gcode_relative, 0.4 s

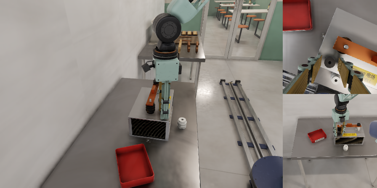R 837 269 140, 0 0 -100, 26 -97 0, 49. Camera 771 916 599, 21 -84 -51, -97 -22 -3

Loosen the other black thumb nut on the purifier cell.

G91 G1 X-0.1 Y0.0 Z40.2 A0.0 B0.0 C-0.8 S49.3
